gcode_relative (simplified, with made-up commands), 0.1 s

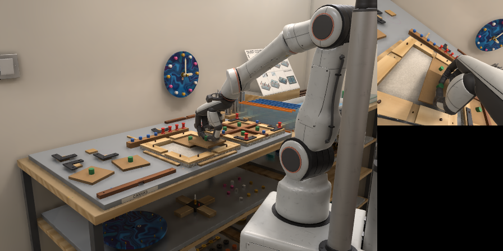R 471 -204 894, 3 -2 -100, 90 -43 4, 2, tips 24 49 154, 26 82 156, 9 64 89, -15 61 79, -31 60 72. Base. Camera -107 976 1312, 47 -84 -26, -87 -49 -1

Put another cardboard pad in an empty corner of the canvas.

G91 G1 X-1.3 Y-0.4 Z-3.3 A0.0 B0.0 C0.0 S0.0
